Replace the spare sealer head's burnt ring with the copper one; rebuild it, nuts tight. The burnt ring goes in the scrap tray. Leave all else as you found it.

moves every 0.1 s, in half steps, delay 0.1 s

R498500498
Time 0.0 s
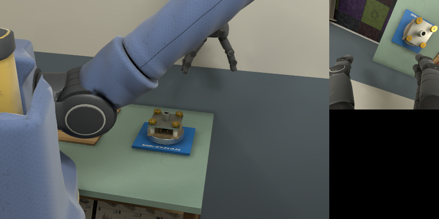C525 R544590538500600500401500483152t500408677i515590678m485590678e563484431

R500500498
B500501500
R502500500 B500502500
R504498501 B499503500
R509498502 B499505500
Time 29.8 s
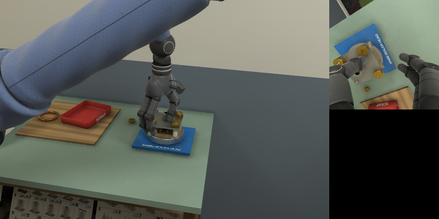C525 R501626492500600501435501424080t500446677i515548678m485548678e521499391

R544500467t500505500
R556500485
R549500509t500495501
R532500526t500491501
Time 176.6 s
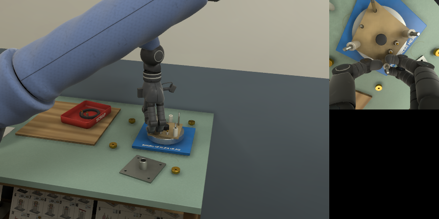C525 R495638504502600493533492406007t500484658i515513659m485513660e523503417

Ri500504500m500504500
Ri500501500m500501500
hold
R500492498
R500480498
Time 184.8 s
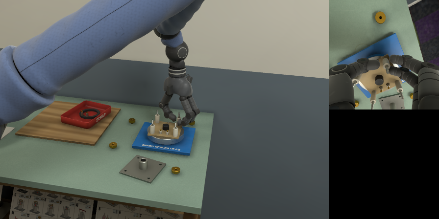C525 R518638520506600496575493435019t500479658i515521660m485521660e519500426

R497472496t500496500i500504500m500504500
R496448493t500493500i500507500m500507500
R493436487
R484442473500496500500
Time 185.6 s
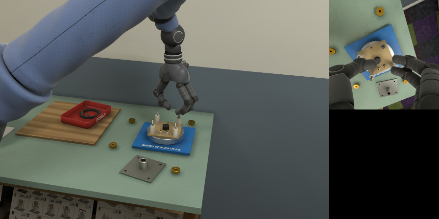C525 R513623510507600497579493438032t500472659i515527660m485527660e514490412

R448502402498488502500
R448508400498486502500
R448518400498486502500e486490427
R450540404498488502500
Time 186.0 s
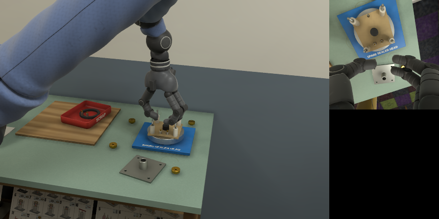C525 R502623489507600498584493446033t500472659i515527660m485527660e512487394

R452556410498488502500
R458562423498490502500
R467556437498492500500
R477542458498494500500
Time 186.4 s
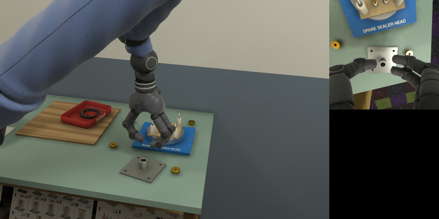C525 R492634470506600498589494454033t500472659i515527660m485527660e512489383

R485526474
R491512487
hold
hold
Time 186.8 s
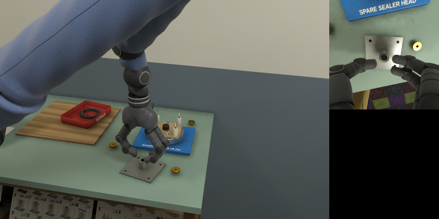C525 R489640463506600498590494456033t500472659i515527660m485527660e514491381

hold
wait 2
R498502502
hold
hold
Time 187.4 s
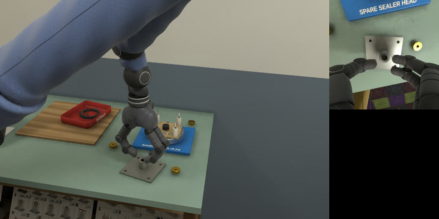C525 R489640464506600497590494456033t500472659i515527660m485527660e514491382

hold
R501510504500498500500
R502522510
R502532510500498500500
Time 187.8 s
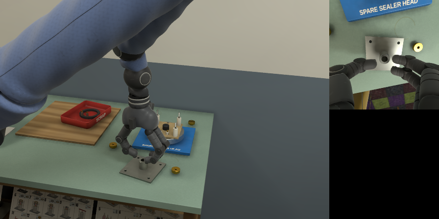C525 R489642464505600497590494457033t500472659i515527660m485527660e514492383

R501532504t500506500i500496500m500496500
R498526498t500507500i500488500m500489500
R498516498i500489500
R498508498i500495500m500495500
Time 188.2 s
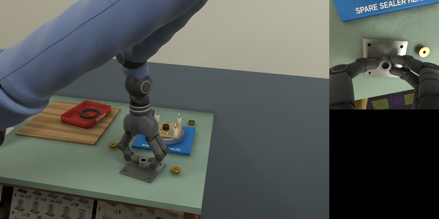C525 R489648465505600497590494458021t500477659i515520660m485521660e518496387

Rt500501498i500498498m500498498
Rt500510494i500492495m500491495
Rt500517489i500485491m500485491
Rt500519489i500483491m500483491
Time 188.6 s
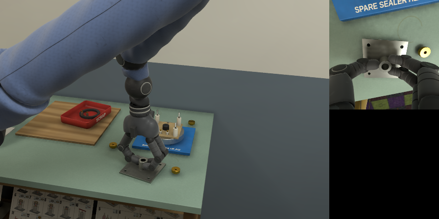C525 R489648465505600497590494458017t500479657i515519659m485519659e519497388

R498500500t500520489i500481491m500481491
hold
R498498500
R498488500t500519489i500482491m500482491
R498472500t500517490i500484491m500484491
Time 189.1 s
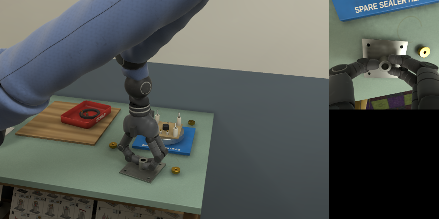C525 R489648465506600497590494458017t500479658i515518660m485518660e518497388

R498446500t500516491i500485491m500485491
R501420504t500514492i500486492m500486492
R506410519500496500500t500513493i500487493m500487493e487494456
R514412538500494500500i500488493m500488493e515526471
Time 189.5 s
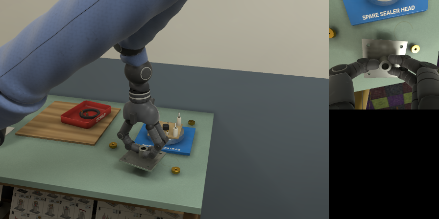C525 R489635466506600497591494458017t500479658i515518661m485518661e513491382

R525426562500490500500t500512493e516522511
R531438584500488500500e507500547
R534460597500486500500t500512494e507496574
R535478603500484500500t500511494i500489494m500489494
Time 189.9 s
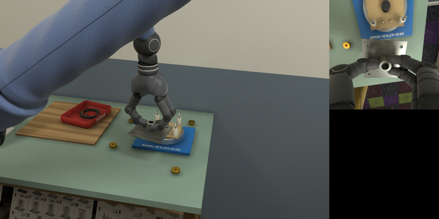C525 R495620481505600498594494465017t500479658i515518661m485518661e515493382

R536492601500484500500
R535496595502484498500
R529500582502486498500
R521504565502490498500
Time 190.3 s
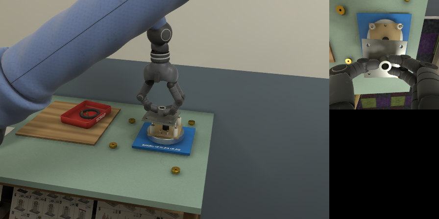C525 R503619502505600498597494477017t500479658i515518661m485518661e518494401

R515510544502492500500
R509514525
R504508509
hold
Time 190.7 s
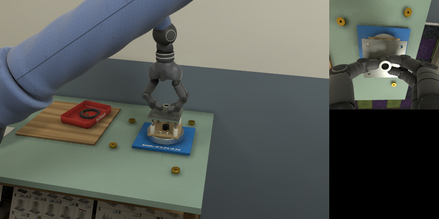C525 R506622511505600498598495481017t500479658i515518661m485518661e519497411

hold
R498496498
R498498498502500498500
R498500498499500496500
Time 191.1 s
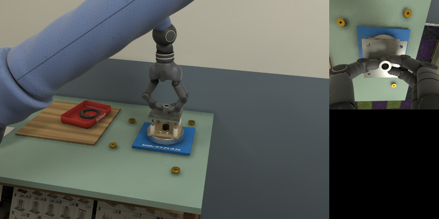C525 R506622511506600499598494481017t500479658i515518661m485518661e519497411

R498502498498500492500
R498504500
R498506498
R500508498
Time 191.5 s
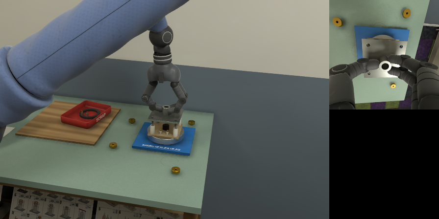C525 R506624512510600498598490481017t500479658i515518661m485518661e518496414

R500508498
R498508498
R498508498
R498508498
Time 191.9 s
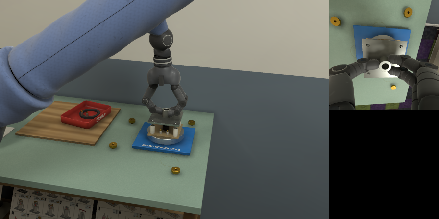C525 R506626512509600498598490481017t500479658i515518661m485518661e519497414

R498508498
R498508498
R500508498
R500512498i500488493m500488493
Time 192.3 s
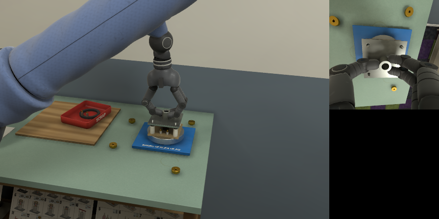C525 R506628512509600498598490481017t500479658i515518661m485518660e520498415

R498496498t500513494i500487492m500487492
R498496498t500514494
Ri500487492
Rm500486492
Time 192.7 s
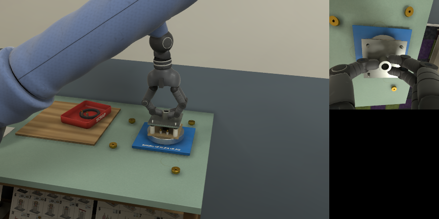C525 R506628512509600498598491481017t500479658i515518660m485518660e520499415

hold
hold
R499500496
R499502496
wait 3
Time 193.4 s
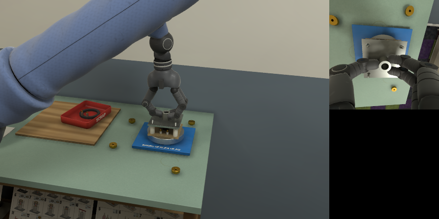C525 R507629511509600498598491481017t500478658i515518660m485518660e520499415

hold
hold
R499496496
R499494496
hold
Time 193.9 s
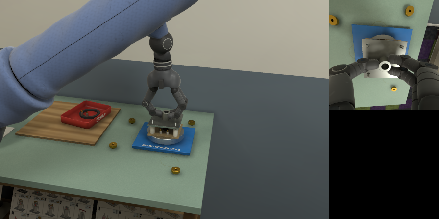C525 R507629511509600498598490481017t500478658i515518660m485518660e520499415

hold
hold
R498500498
R498504498
R497506496
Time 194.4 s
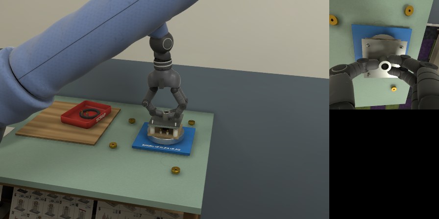C525 R507629511509600498598490481017t500478658i515518660m485518660e520499415

hold
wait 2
R498496498
hold
hold
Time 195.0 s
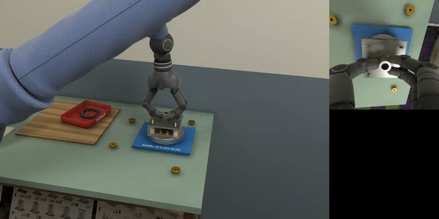C525 R507629511509600498598491481017t500479658i515518660m485518660e520499415

hold
R500500498t500513494i500487493m500487493
Rt500506498i500494497m500494497
Rt500499500i500501500m500501500
Rt500498500i500502500m500502500
Rt500497500i500503500m500503500
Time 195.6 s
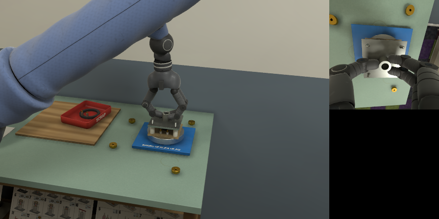C525 R507629511509600498598491481019t500477658i515518660m485519660e520499415

Rt500496500i500504500m500504500
Rt500496500i500506500m500505500
R498500498t500498500
hold
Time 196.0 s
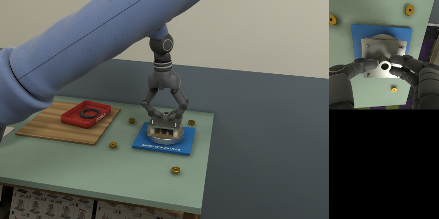C525 R507629511509600498598490481028t500473658i515524660m485524660e520499415

Ri500501500
hold
R498490498
R498478498
R499466496
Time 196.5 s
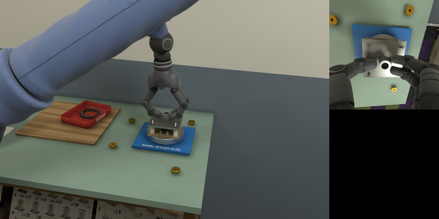C525 R507628511509600498598490481030t500473658i515525661m485525660e520499415

R500458498
R502466502
R505484507
R521498522498500502500
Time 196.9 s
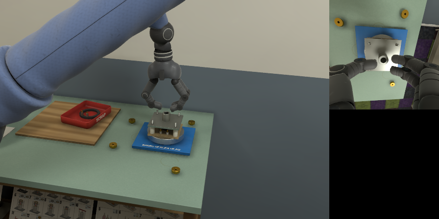C525 R507621511509600498598490481030t500473658i515525661m485525660e518495412

R537500542501502504500
R553512561501504504500
R566526575501504504500
R569550580503504504500
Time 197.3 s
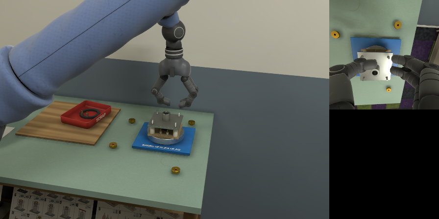C525 R516622522506600498598493480030t500473658i515525661m485525660e518497419

R566570577505504503500
R555578560503504504500
R542572545
R525554526504500499500
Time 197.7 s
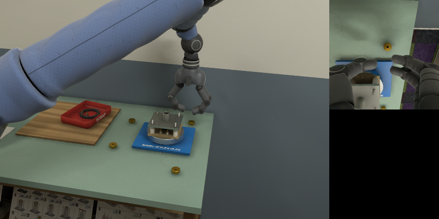C525 R530637537502600498597497477030t500473658i515525661m485525660e522508435

R511534512
R500516502
hold
R500500498
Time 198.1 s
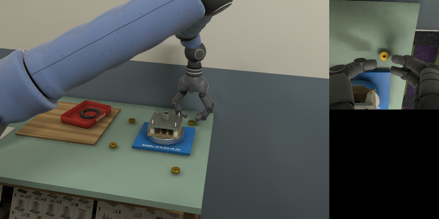C525 R532644540502600499597498477030t500473658i515525661m485525660e524513439

hold
hold
R498506502
R498516509
R498528509
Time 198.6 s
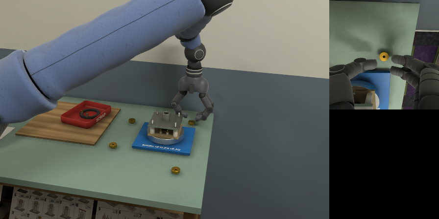C525 R532644540503600499597497477030t500473658i515525661m485525660e524514440

R499534506t500502501i500498500m500498500
R498528502t500505501i500494500m500495500
R498518500t500505500m500495499
R498508498t500504500i500494500m500495500
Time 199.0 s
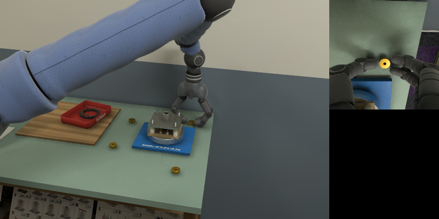C525 R532650542503600499597497477026t500475659i515523661m485523660e525518443

Rt500503500i500495500m500495500
Rt500503500
Rt500499499i500499499m500499499
Rt500503497i500496497m500496497
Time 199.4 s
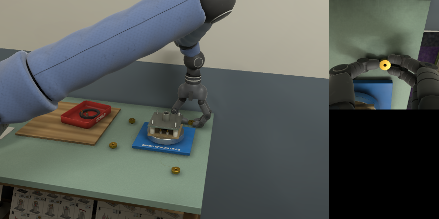C525 R532651542503600499597497477016t500479659i515517661m485518661e525518443

Rt500508495i500493496m500493496
R500490498t500511494i500491496m500492496
R500478498
R496456493t500510496i500491497m500491497
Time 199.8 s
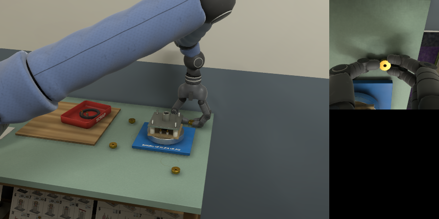C525 R532651542503600499597497477013t500480657i515515659m485517659e525518443

R491436485
R480422473500496500500e491460463
R473420456500490500500t500508496i500492496
R464428440500488500500t500507497i500493497m500493497
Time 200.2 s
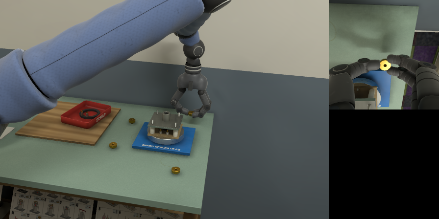C525 R530639539503600500597497478013t500481657i515515660m485517660e523511437

R455438427498486500500t500506498i500494497m500494497
R455458429498486500500t500505498i500495497
R461476438498488500500t500505498i500496498m500495498
R473494456498492500500t500505498
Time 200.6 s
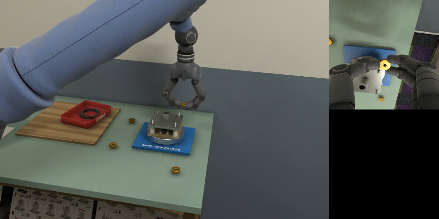C525 R522625526503600501599497488013t500480658i515515660m485517660e521501422

R482504473498494502500
R491506485t500504498m500496498
R495504493
R495500497498500500500
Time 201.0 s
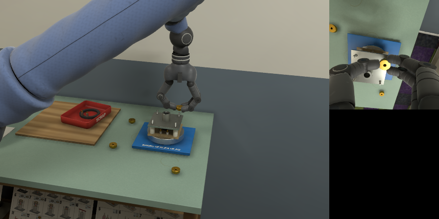C525 R518625519503600501600498492014t500480658i515515660m485517660e521500416

R498500498
hold
R500504498
R500506498
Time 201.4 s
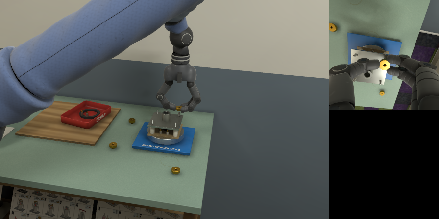C525 R518625519502600500600498492014t500480658i515515660m485517660e520499416

R500510498
R500510498
R500510498
R498510498
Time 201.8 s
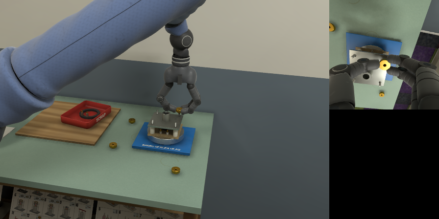C525 R518627519502600500600498492014t500480658i515515660m485517660e521500417

R498512498
R498512498
R498510498
hold
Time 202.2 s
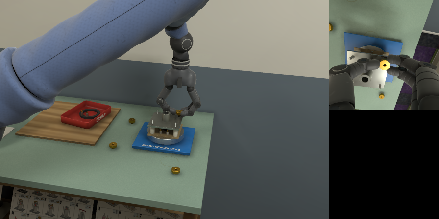C525 R518630519502600500600498492014t500480658i515515660m485517660e522502418

hold
R498502498502514500500t500506497m500495497
R500502498502532500500
R500502498500554500500
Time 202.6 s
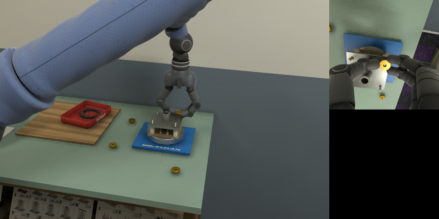C525 R518630519502600500599498488014t500480658i515515660m485517660e522502417

R500500500500572500500
R500500500500576500500i500495498m500494498
R500500500500568500500t500506497
R500500500500550500500
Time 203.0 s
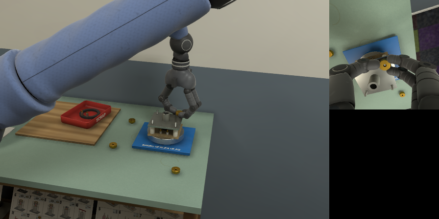C525 R518631519502600499583498444014t500480658i515515660m485517659e525507417

R500500500500530500500t500505498i500496498m500495498
R498500500500514500500t500502499i500499499m500498499
R498498498t500499500i500501500m500501500
R501490496500494500500t500498500i500502500m500502500
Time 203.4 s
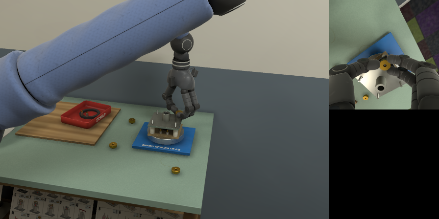C525 R518630519502600499565498424014t500480658i515515660m485517660e526509417

R502484491500488502500t500497500i500503500m500503500
R507480486502484502500t500496500i500504500m500504500
R513480483502484502500t500488500i500513500m500512500
R515482485500486502500t500482505i500521508m500519508
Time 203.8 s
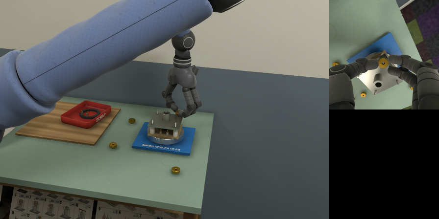C525 R519628518501600499571499429022t500475659i515519660m485520660e525507415

R522490486500490502500t500477515i500524518m500523518
R541496490t500484516i500517515
R558498495t500494510i500509508m500509508
R555500487t500502503m500503502
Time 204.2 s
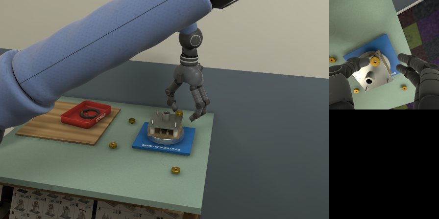C525 R525625516500600500576500435072t500450673i515545676m485545676e525505411

R538502474500500498500t500507500i500501501
R508502460t500508498
R483500454
R460500463t500500501
